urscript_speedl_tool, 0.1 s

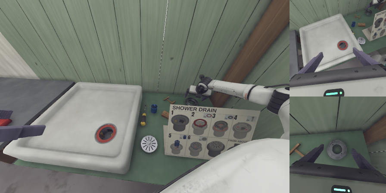R 409 544 589, 20 86 47, 93 -3 -36, 118. L -325 216 141, 20 81 55, 94 1 -34, 128. Base. Head -25 42. Camera 621, 0 67 74, 100 0 0

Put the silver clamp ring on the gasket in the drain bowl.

speedl(in_tool([0.002, 0.002, 0.012, 0.03, -0.04, -0.09]), a=5) # right
rq_move(20) # right
speedl(in_tool([0.000, 0.000, 0.000, 0.00, 0.00, 0.00]), a=5) # left
rq_move(0) # left
set_base([0.000, 0.000, 0.00])
set_head([0.00, 0.00])
